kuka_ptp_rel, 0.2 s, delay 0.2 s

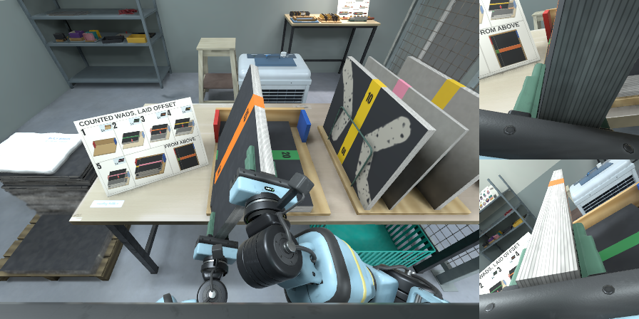R joints 42 14 -66 132 -47 -90 -103, 426 -42 374, 100 0 1, 0 -93 -37, 30. L joints 14 15 -58 97 -82 -57 -106, 427 63 109, 100 0 0, 0 -93 -37, 30. Torso joints 506. Base. Head 0 45. Camera 108 -1 674, 71 0 -70, 0 -100 0

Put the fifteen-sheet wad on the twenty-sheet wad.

R: PTP_REL {A1 -5.59, A2 8.04, A3 3.64, A4 1.62, A5 -0.31, A6 6.22, A7 12.93}
R: GRIP(0.2)
L: PTP_REL {A1 0.49, A2 -0.88, A3 -0.73, A4 -1.10, A5 -0.26, A6 -0.66, A7 -7.77}
L: GRIP(0.0)
